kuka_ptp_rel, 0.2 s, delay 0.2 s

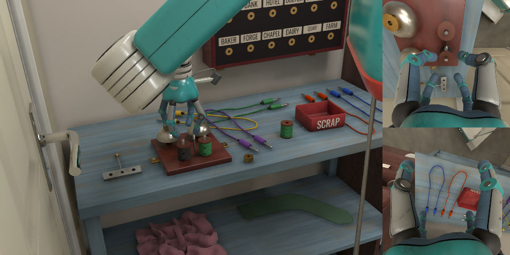R joints 58 -2 -43 58 40 -97 -37, 483 14 981, 0 0 -100, 0 100 0, 126, tips 0 -73 123, 72 0 123, 0 72 123, -72 0 123. L joints -20 47 9 108 49 -90 78, 236 527 901, -1 0 -100, -24 -97 1, 50, tips 0 34 124, 30 0 123, 0 -30 124, -30 0 124. Torso joints 618. Base. Camera -566 302 1324, 86 22 -45, 22 -97 -5

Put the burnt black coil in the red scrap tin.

L: PTP_REL {A1 0.15, A2 -0.34, A3 -0.49, A4 -0.91, A5 -0.46, A6 0.76, A7 -0.43}
L: GRIP(31.9)
L: SET_thumb({thumb_x 0.0, thumb_y -2.2, thumb_z -0.4})
